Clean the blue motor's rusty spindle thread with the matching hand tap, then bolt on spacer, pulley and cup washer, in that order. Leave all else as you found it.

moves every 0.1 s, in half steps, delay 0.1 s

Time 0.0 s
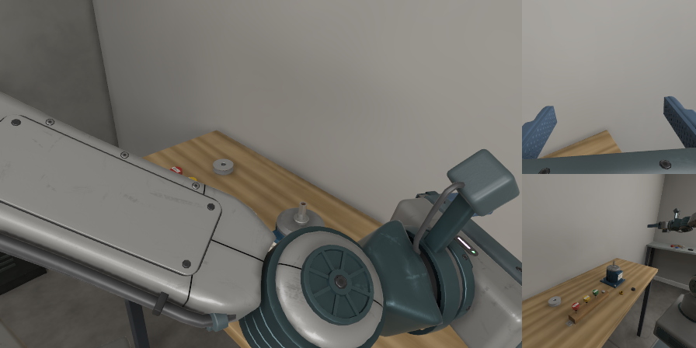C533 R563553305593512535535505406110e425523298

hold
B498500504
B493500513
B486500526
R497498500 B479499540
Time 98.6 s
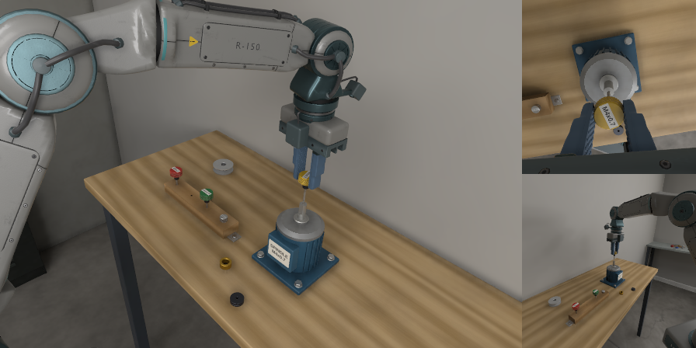C533 R525595385500600500568500427028e445533349

R499500502498380499500
R499500502498380499500
R499500502497378498500
R499500502497378498500
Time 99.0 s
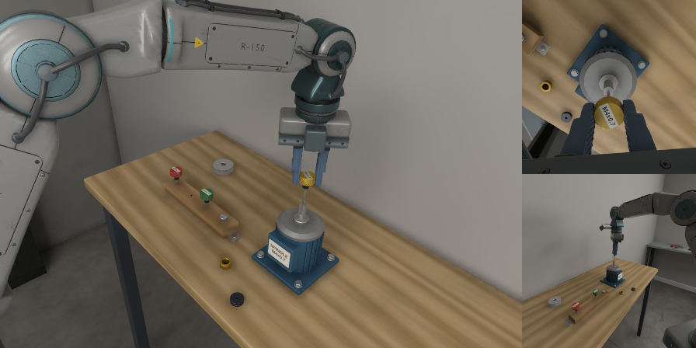C533 R525595385499600501600501505028e447532346

R497500500498378499500
R496500502498378499500e510496477
R496500502498380499500
R496500502498380499500
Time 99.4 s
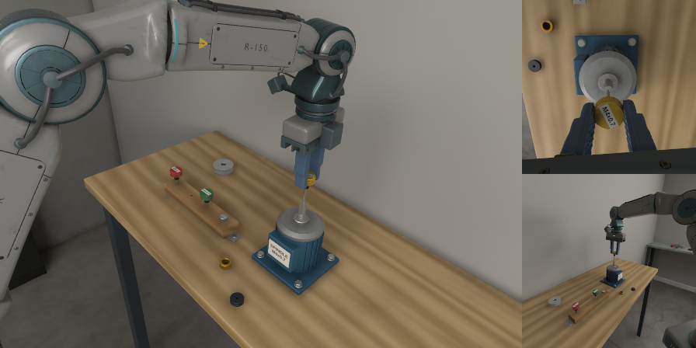C533 R525595385500600500559500581028e449532342

R496500499498378499500
R496500499498378499500
R496500499496378499500
R496500499496378499500
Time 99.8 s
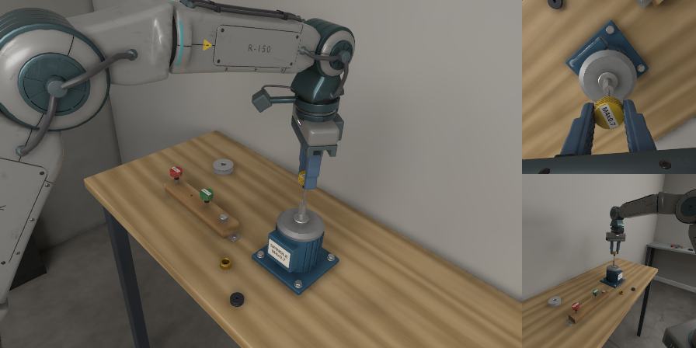C533 R525595386500600501475499597028e450531339

R496500499496380499500
R496500499497380498500
R496500499497378498500
R497500498497378498500e512500481
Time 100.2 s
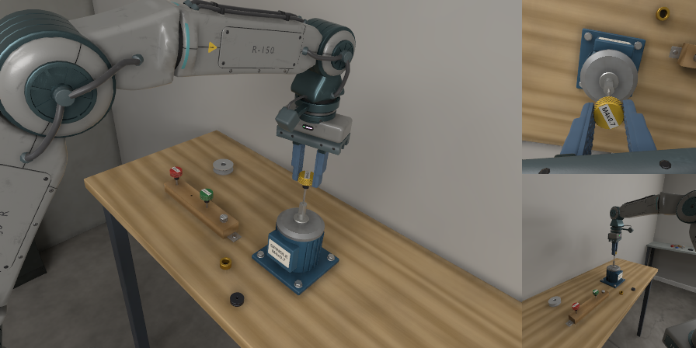C533 R525595386500600501409499542028e452532336

R497500498497380498500
R497500498497380498500
R497500498498378496500
R497500498498378496500
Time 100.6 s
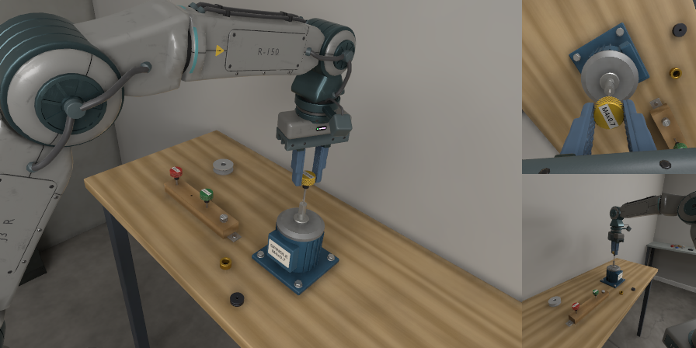C533 R525595386499600500410499457028e455532333

R498500499498378496500
R498500499500380497500
R498500499498380499500
R498500499498380499500e516506479
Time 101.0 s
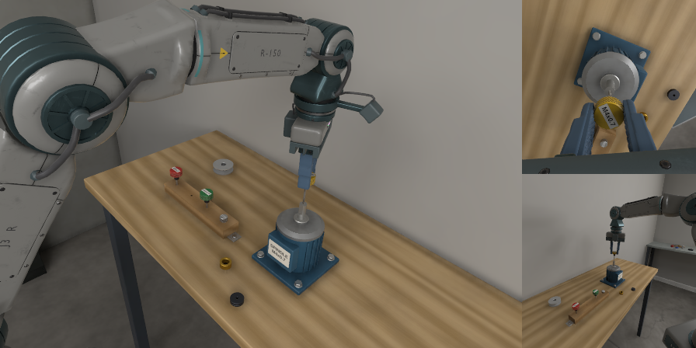C533 R525595386500600500477500403028e457532330

R498500499500388497500
R498500499498430499500
R498500499498482499510
R498500499500544500500
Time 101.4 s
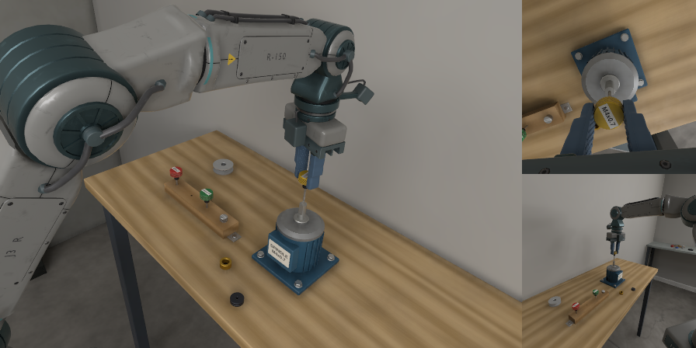C533 R525595385500600501548501412028e460533327

R498498499500592500500
R499498502502616501500
R500500500502620501500
R500500500502620501500
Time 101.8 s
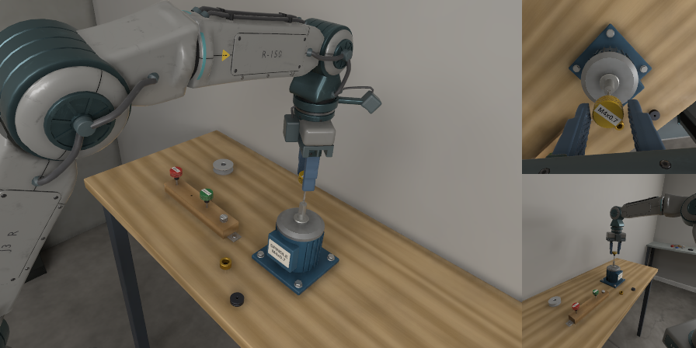C533 R525595385500600500496500400038e457532329

R502500501502618501500
R502500501502618501500
R500500500503620502500e496500509
R500498500503620502500
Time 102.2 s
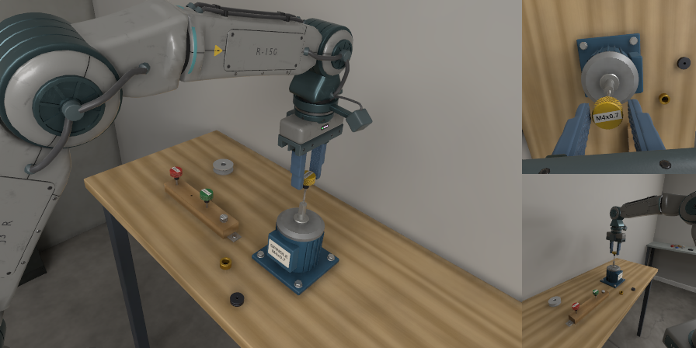C533 R525595385500600500420500440038e455532333

R500498500502620501500
R500500500502618501500
R500502500502618501500
R501500498502620501500
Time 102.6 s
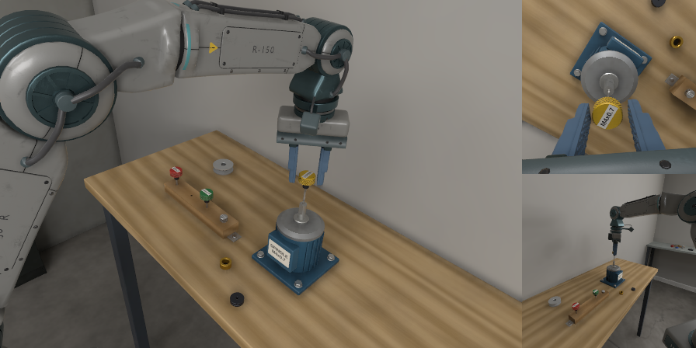C533 R525595386500600500403500524038e453532335

R499500502502620501500
R499500502503618502500
R500500500503618502500
R501500498502620501500
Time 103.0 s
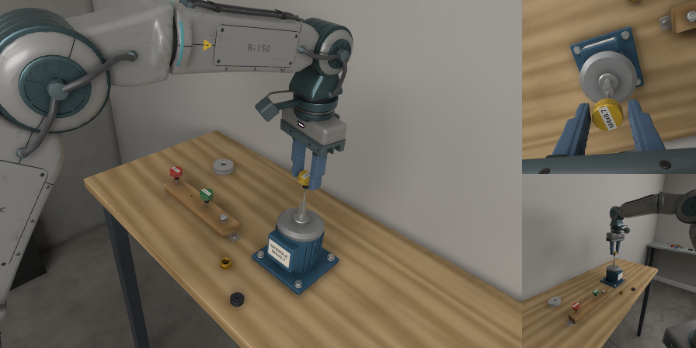C533 R525595386500600500456500590038e450531339

R500500500502620501500e494500508
R499500502502618501500
R500500500502618501500
R499500502502620501500
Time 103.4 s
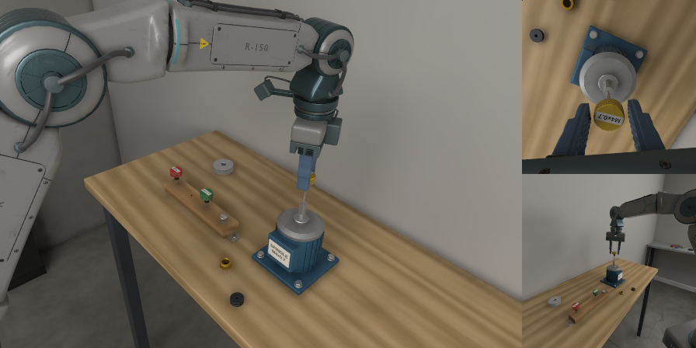C533 R525595385500600500542500591038e449532341

R498500499503620500500
R501500498503620500500
R500500500502618501500
R500500500502618501500
